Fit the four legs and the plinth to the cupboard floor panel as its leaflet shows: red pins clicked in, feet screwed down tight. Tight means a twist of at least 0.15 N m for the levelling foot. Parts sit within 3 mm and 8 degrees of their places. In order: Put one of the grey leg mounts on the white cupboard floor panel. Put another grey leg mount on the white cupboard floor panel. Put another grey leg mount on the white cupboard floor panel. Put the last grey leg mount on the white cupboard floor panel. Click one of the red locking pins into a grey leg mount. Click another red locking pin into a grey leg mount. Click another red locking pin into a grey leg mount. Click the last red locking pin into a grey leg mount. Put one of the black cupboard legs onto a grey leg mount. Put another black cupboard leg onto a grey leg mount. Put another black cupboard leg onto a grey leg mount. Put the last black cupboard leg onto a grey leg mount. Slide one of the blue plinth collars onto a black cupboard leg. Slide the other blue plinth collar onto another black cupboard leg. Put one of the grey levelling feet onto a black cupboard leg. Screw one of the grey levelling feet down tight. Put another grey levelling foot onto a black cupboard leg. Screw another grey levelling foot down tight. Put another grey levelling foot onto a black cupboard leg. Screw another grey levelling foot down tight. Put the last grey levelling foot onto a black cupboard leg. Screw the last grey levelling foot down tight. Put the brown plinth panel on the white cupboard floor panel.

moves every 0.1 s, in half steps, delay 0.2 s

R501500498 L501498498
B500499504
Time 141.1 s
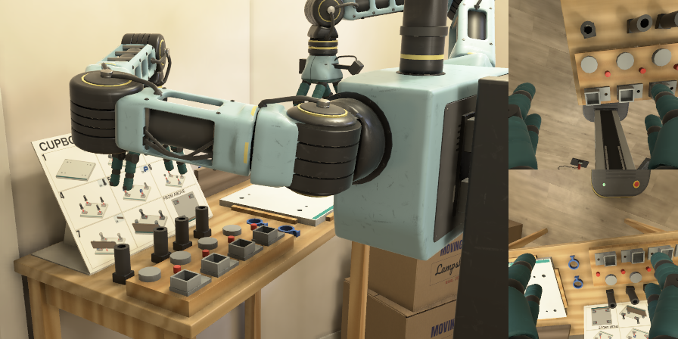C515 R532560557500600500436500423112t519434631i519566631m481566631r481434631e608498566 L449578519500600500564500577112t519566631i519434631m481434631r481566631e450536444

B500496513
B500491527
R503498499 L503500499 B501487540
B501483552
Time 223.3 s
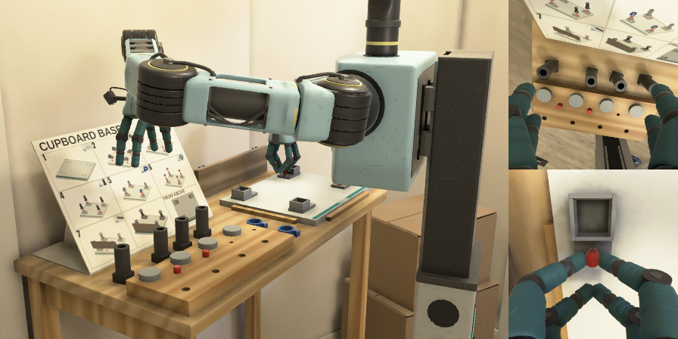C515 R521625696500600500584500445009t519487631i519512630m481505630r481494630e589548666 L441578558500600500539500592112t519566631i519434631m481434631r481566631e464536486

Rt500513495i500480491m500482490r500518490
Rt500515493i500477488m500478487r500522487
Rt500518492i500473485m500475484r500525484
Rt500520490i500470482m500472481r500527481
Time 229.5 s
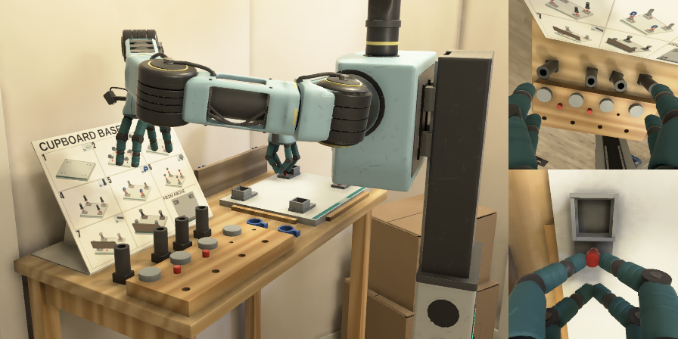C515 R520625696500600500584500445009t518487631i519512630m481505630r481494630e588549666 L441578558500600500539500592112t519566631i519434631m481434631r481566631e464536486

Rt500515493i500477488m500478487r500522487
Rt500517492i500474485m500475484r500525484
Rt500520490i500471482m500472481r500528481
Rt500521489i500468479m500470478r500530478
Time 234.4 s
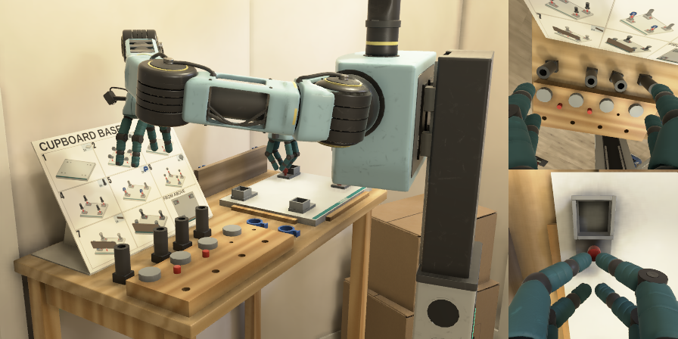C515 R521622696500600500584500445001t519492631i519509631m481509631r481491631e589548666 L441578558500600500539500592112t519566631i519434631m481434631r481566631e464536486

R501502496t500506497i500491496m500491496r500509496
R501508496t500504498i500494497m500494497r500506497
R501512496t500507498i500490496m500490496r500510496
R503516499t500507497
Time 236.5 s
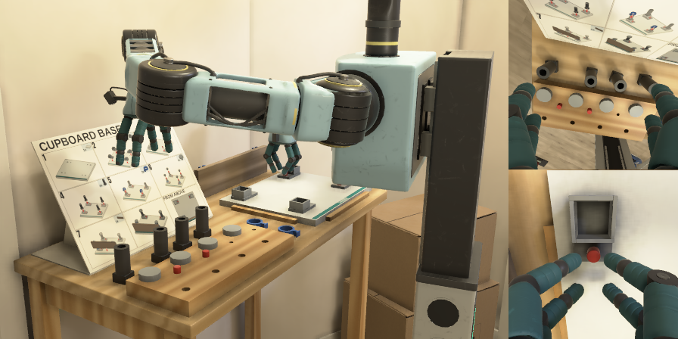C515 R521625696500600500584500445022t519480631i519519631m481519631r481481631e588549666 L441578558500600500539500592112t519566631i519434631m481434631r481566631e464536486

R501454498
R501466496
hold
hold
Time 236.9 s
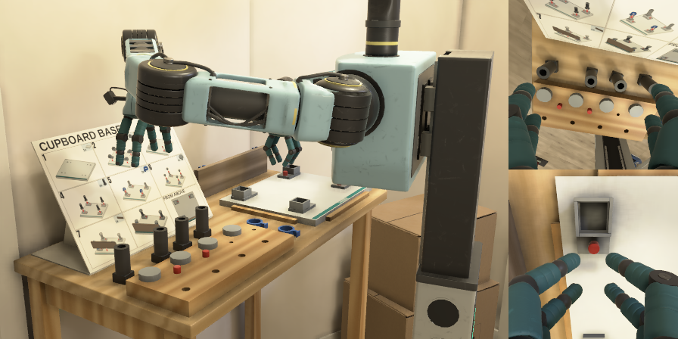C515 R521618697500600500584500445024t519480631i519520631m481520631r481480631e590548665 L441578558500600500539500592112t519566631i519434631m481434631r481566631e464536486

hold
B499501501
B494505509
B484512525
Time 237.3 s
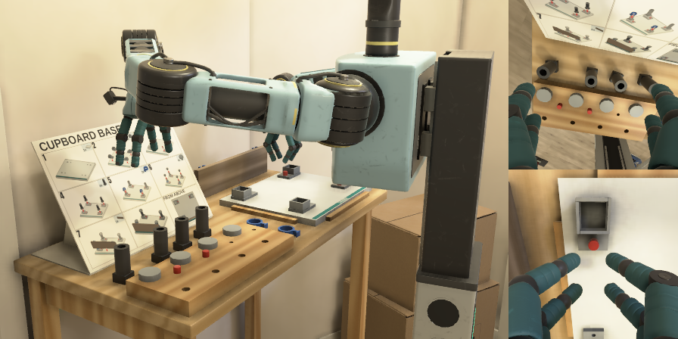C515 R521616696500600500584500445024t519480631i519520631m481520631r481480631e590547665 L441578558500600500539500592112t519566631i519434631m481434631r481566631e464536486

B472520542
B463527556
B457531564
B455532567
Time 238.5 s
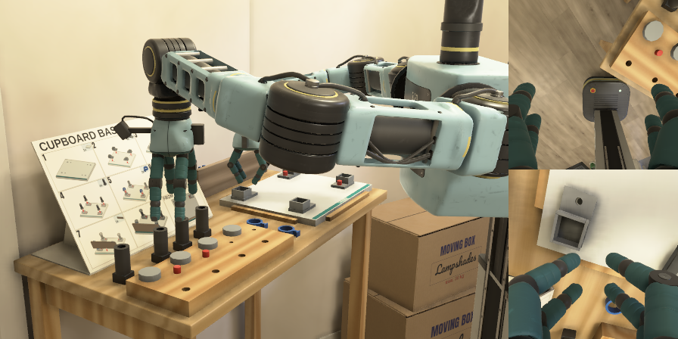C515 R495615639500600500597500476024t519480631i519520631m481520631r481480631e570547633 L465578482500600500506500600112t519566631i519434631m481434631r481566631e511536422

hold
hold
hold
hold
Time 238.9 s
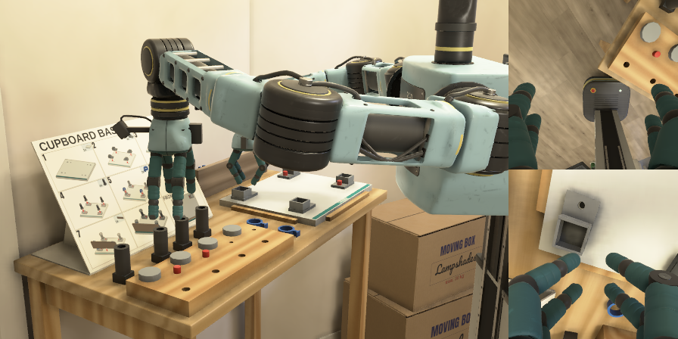C515 R495616640500600500597500476024t519480631i519520631m481520631r481480631e571547633 L465578483500600500506500600112t519566631i519434631m481434631r481566631e511536422

hold
hold
hold
R499494474500492500500
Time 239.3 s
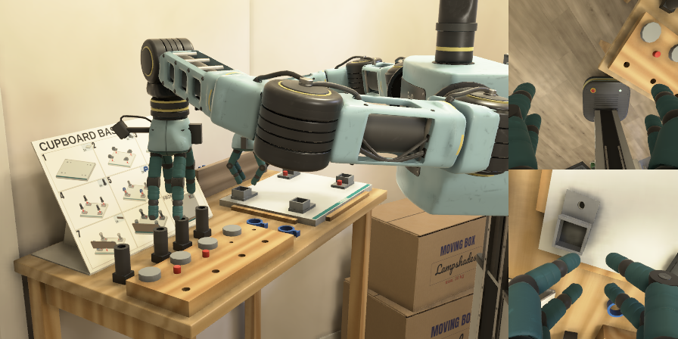C515 R495616640500600500597500476024t519480631i519520631m481520631r481480631e570547633 L465578483500600500506500600112t519566631i519434631m481434631r481566631e511536422

R492494448500484500500
R485492417500472500500
R483490395500466500500
R481486372500458500500
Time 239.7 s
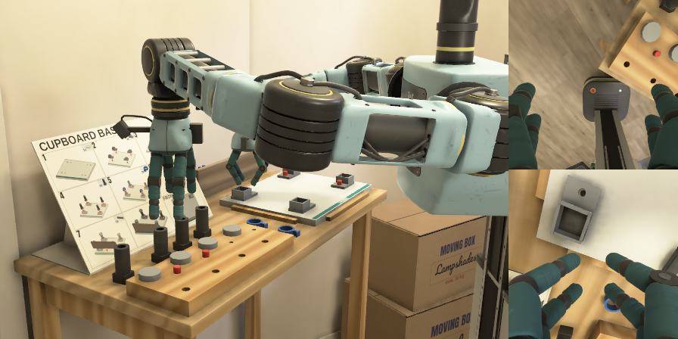C515 R494615635500600500598500482024t519480631i519520631m481520631r481480631e570547633 L465578483500600500506500600112t519566631i519434631m481434631r481566631e511536422

R478484358500454500500
R474484351500450500500
R475484349498450499500
R475484349498450499500e420508469
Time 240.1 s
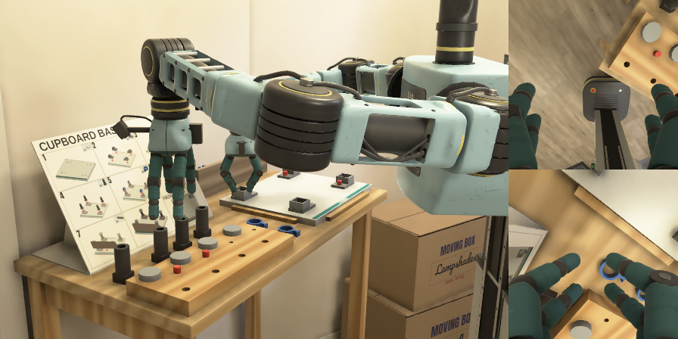C515 R490613613500600500600500508024t519480631i519520631m481520631r481480631e565548632 L465578483500600500506500600112t519566631i519434631m481434631r481566631e511536422

R476484347498450499500e416502463
R476484347499448502500
R475486349499448502500
R475486349499450502500
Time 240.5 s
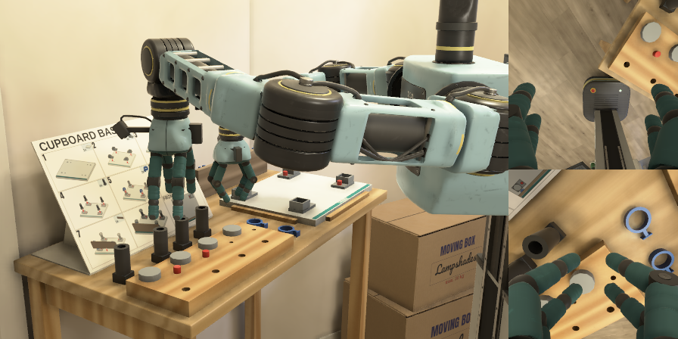C515 R485611586501600500593499538024t519480631i519520631m481520631r481480631e552550627 L465578483500600500506500600112t519566631i519434631m481434631r481566631e511536422

R475488349498450499500
R477498356498452499500
R479510367500454500500
R484530393499460502500
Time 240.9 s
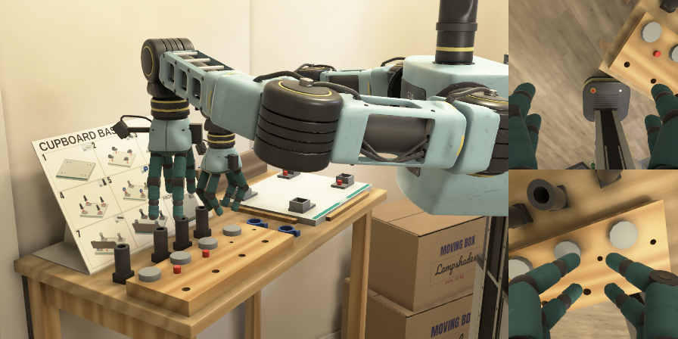C515 R480609559501600501576499565024t519480631i519520631m481520631r481480631e535551616 L465578483500600500506500600112t519566631i519434631m481434631r481566631e511536422

R488546420499468502500
R494554455497478501500
R499552480497486501500
R501536498
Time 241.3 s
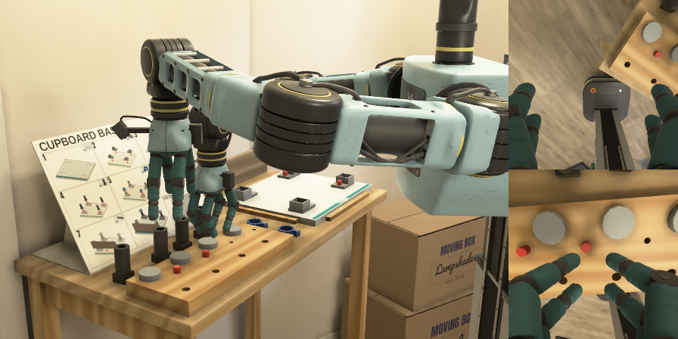C515 R477614541501600501559499581024t519480631i519520631m481520631r481480631e524554602 L465578482500600500506500600112t519566631i519434631m481434631r481566631e511536422

hold
hold
hold
hold
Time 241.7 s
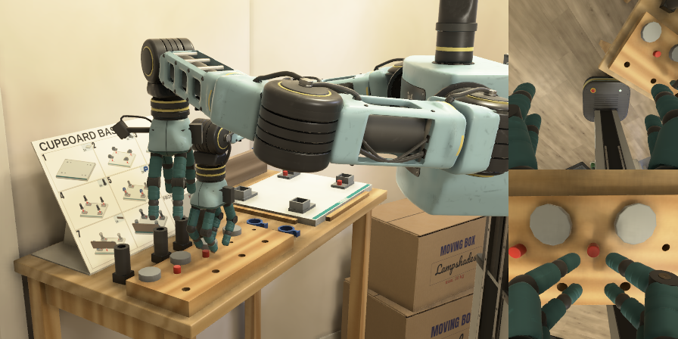C515 R477620539501600500555500583024t519480631i519520631m481520631r481480631e523557600 L465578483500600500506500600112t519566631i519434631m481434631r481566631e511536422

hold
hold
hold
R501500503
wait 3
R503504499
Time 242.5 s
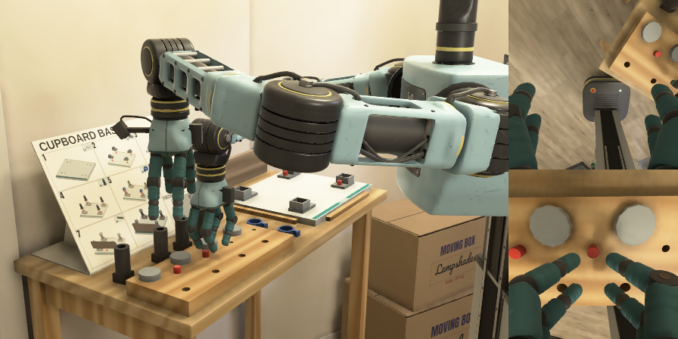C515 R476620540500600500555500583024t519480631i519520631m481520631r481480631e523557600 L465578483500600500506500600112t519566631i519434631m481434631r481566631e511536422

R503512499501498503500
R503522499
R504528500
R504526501500500500500
R502520501
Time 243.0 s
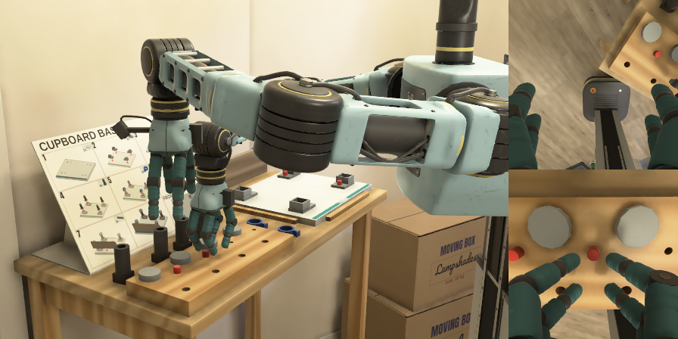C515 R476622540499600500555500584024t519480631i519520631m481520631r481480631e523557600 L465578483500600500506500600112t519566631i519434631m481434631r481566631e511536422

hold
hold
hold
hold
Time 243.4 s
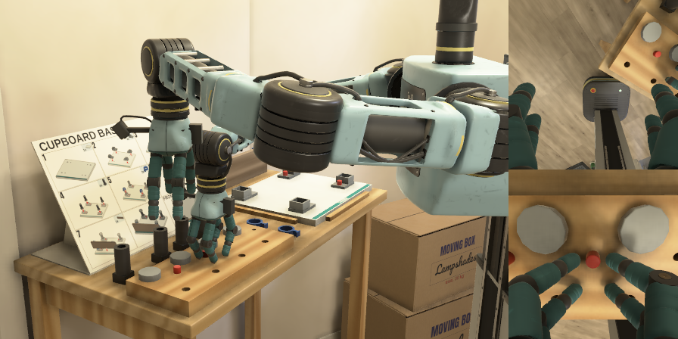C515 R476626540500600500555500584024t519480631i519520631m481520631r481480631e523559599 L465578483500600500506500600112t519566631i519434631m481434631r481566631e511536422

Rt500504500i500495500m500494500r500505500
hold
Rt500504500i500495500r500505500
Rt500504500i500495500m500494500r500505500
Rt500504500i500495500m500494500r500505500
Rt500504500i500495500m500494500r500505500
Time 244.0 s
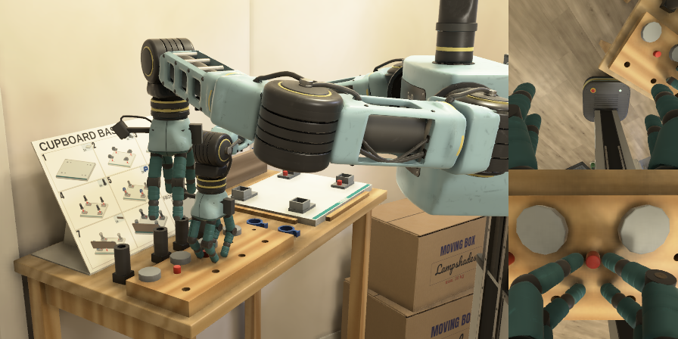C515 R476626540500600500555500584016t519483631i519516631m481515631r481484631e523559599 L465578483500600500506500600112t519566631i519434631m481434631r481566631e511536422

Rt500499500i500499500m500494500r500505500
Rm500494500r500505500
Ri500500499r500505500
Rt500501500i500498499m500499499
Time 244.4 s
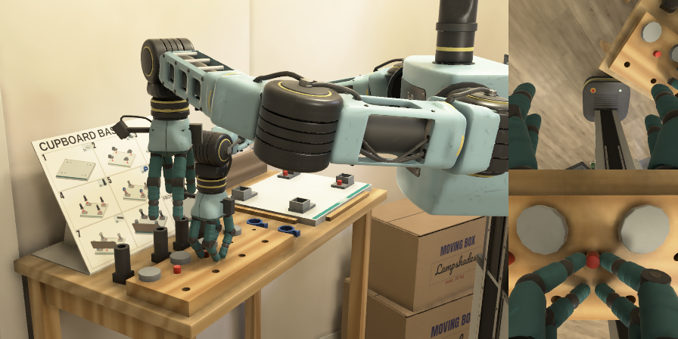C515 R476626540500600500555500584012t519486631i519514632m481509631r481489631e523559599 L465578483500600500506500600112t519566631i519434631m481434631r481566631e511536422

Rt500510496i500484493m500486492r500513493
Rt500519492i500471485m500474483r500525484
Rt500521489i500468481m500470479r500529479
Ri500469481m500470479
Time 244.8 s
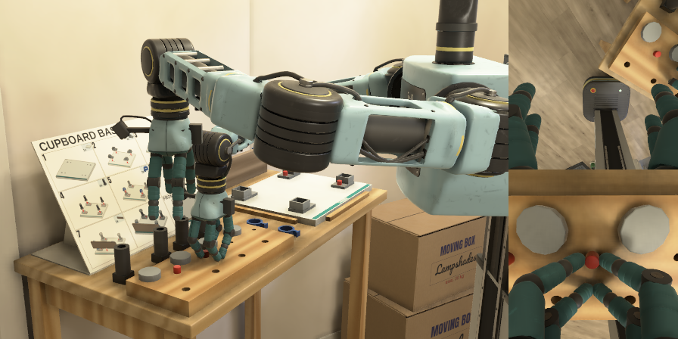C515 R476626540500600500555500584011t519485631i519512631m481506631r481493631e523559599 L465578483500600500506500600112t519566631i519434631m481434631r481566631e511536422

R503486499t500521489i500468480r500529480
R503460499m500469478r500529479
R509430510500494500500i500467479
R518406524500484500500t500522489i500465477m500467476r500531477
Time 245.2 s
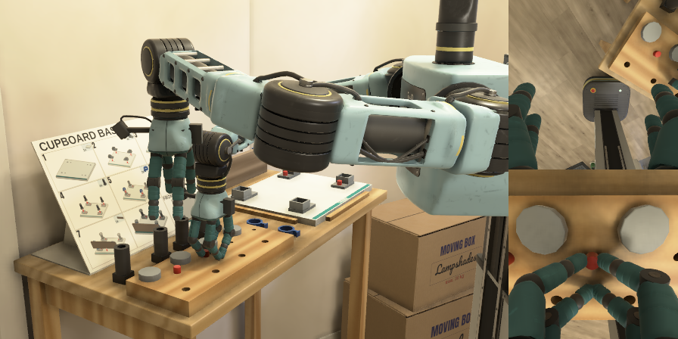C515 R476626540500600500555500584007t519487630i519511631m481504630r481495630e523559599 L465578483500600500506500600112t519566631i519434631m481434631r481566631e511536422

R537402553500474500500
R557410584500468500500e555454579
R572428612501464498500
R584448627501462498500
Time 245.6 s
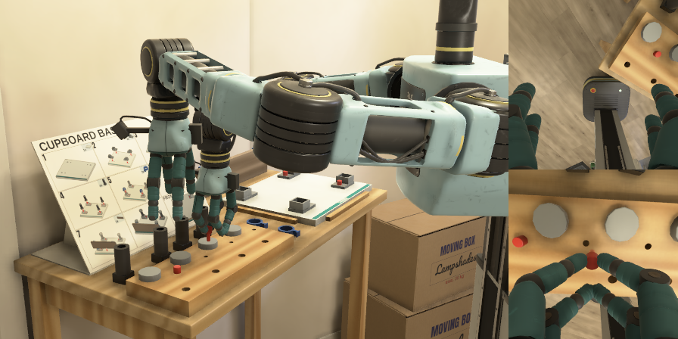C515 R479612543499600500548500588007t519487630i519511631m481504630r481495630e526553605 L465578482500600500506500600112t519566631i519434631m481434631r481566631e511536422

R588468633501460496500
R589482635501460496500
R589490635501460496500
R591494636501460498500
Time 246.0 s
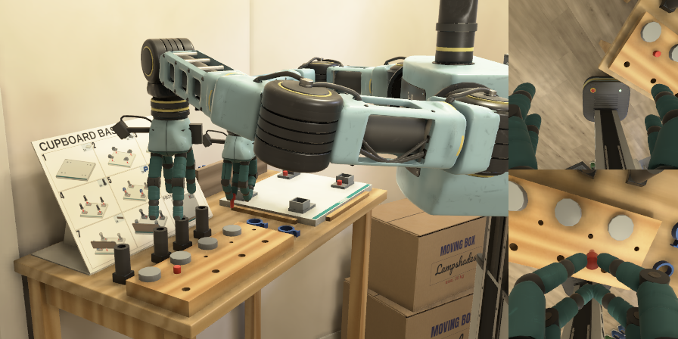C515 R492601564498600500527501596007t519487630i519511631m481504630r481495630e543547623 L465578483500600500506500600112t519566631i519434631m481434631r481566631e511536422

R591496636501460498500
R591496636503460499500
R591496636503460497500
R592496634503460497500e646486488
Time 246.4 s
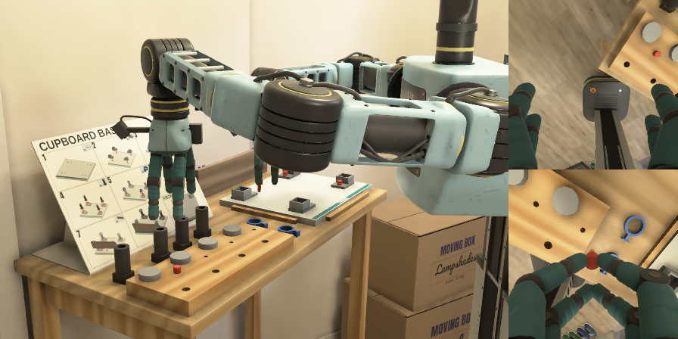C515 R508600588498600499503501600007t519487630i519511631m481504630r481495630e571545633 L465578483500600500506500600112t519566631i519434631m481434631r481566631e511536422

R592500634501460496500e632492476
R592506634501460498500e618494466
R586524628501462498500e599496466
R575550611503464499500
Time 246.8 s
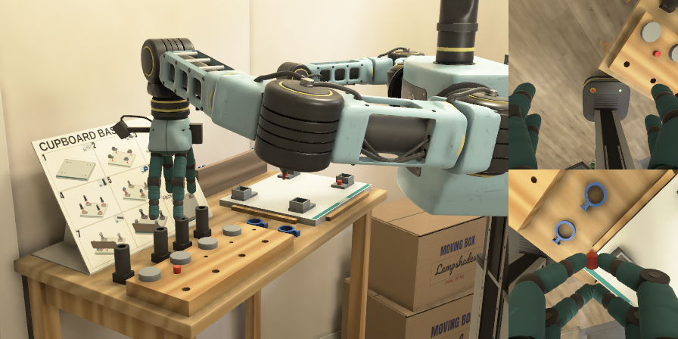C515 R523600612499600500479500598007t519487630i519511631m481504630r481495630e598543632 L465578483500600500506500600112t519566631i519434631m481434631r481566631e511536422

R556574582503466499500
R532590545503470499500
R514588518503476499500
R505574504502484501500
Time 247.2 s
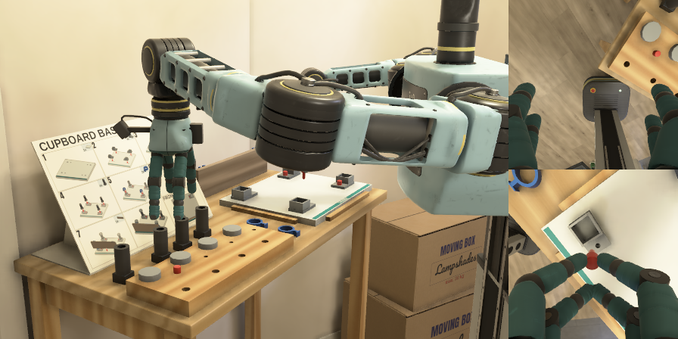C515 R536607632499600499458501591007t519487630i519511631m481504630r481495630e612542627 L465578483500600500506500600112t519566631i519434631m481434631r481566631e511536422

R504550500502492501500
R505526498
hold
hold
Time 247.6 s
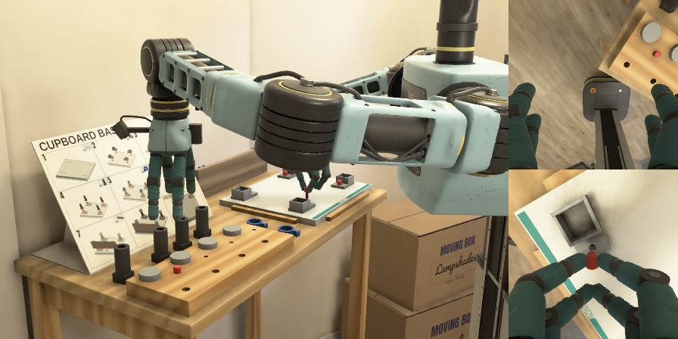C515 R537621635500600499448500585007t519487630i519511631m481504630r481495630e610541628 L465578483500600500506500600112t519566631i519434631m481434631r481566631e511536422

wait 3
R501498498
R501498496
hold
hold
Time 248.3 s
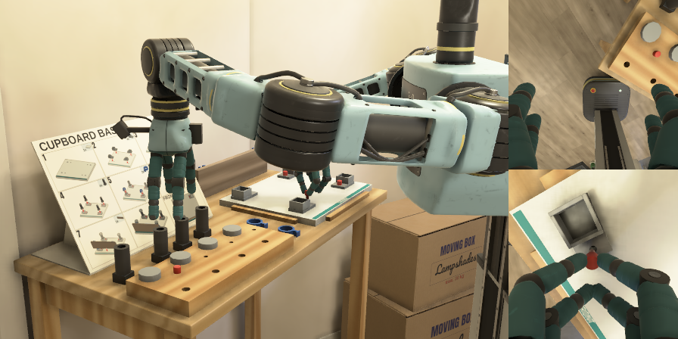C515 R538622635500600500448500585007t519487630i519511631m481504630r481495630e610541628 L465578483500600500506500600112t519566631i519434631m481434631r481566631e511536422

hold
R500500500
R497504501
Ri501465476
R500506500
R503506499
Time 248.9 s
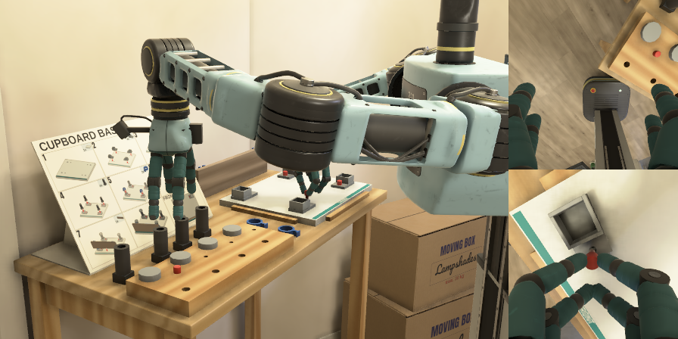C515 R537622635500600500448500585007t519487630i519511631m481504630r481495630e609541628 L465578483500600500506500600112t519566631i519434631m481434631r481566631e511536422

R503508499
hold
R501502498
hold
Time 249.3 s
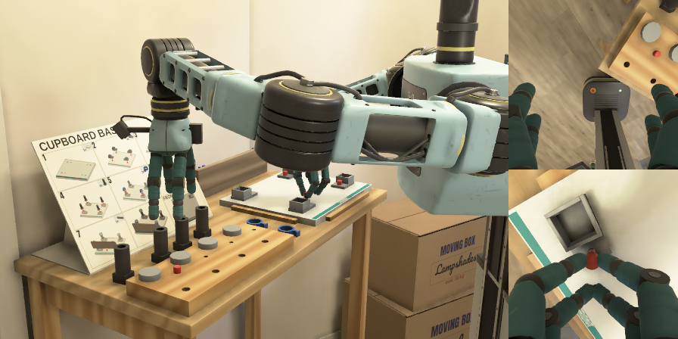C515 R537624635500600500448500585007t519487630i519511630m481504630r481495630e609541628 L465578483500600500506500600112t519566631i519434631m481434631r481566631e511536422

hold
R503502499e497508501
R503506499
R503510499
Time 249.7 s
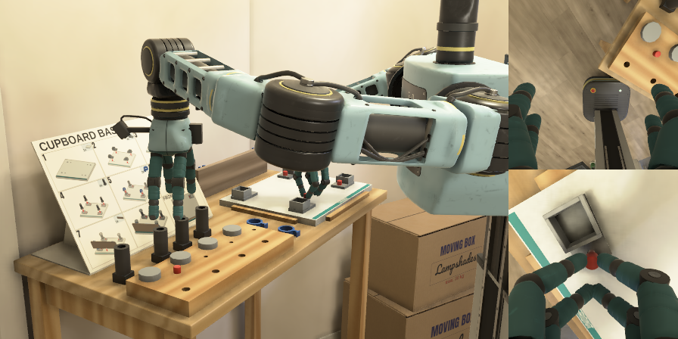C515 R537624635500600500448500585007t519487630i519511630m481504630r481495630e609541629 L465578483500600500506500600112t519566631i519434631m481434631r481566631e511536422

R501512498
R501514498
R501516498
R501516498
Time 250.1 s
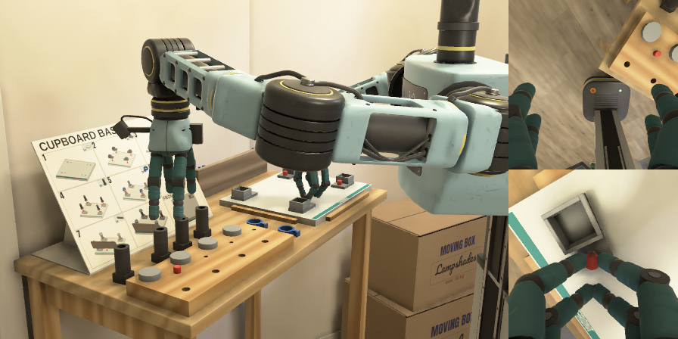C515 R537626635499600500448500585007t519487630i519511630m481504630r481495630e608542629 L465578483500600500506500600112t519566631i519434631m481434631r481566631e511536422

R503516499
R503518499
R503520499
hold
